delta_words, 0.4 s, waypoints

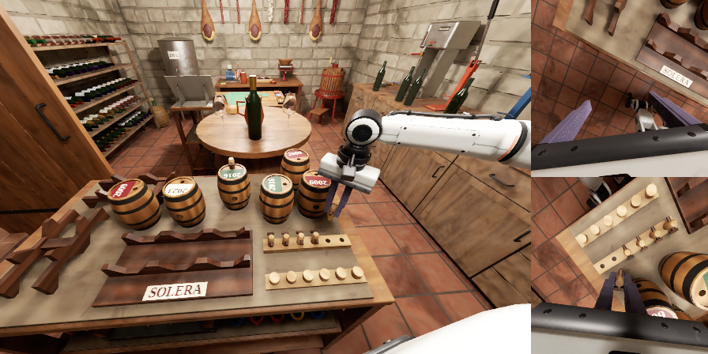R 201 407 350, 0 100 0, -80 -1 60, 19. L -450 290 23, 0 100 0, 77 0 63, 128. Base. Head -19 39. Camera 560, 0 63 78, 100 0 0

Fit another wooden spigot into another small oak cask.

R left 4 up 51 away 29 cw 46 close 19 L right 0
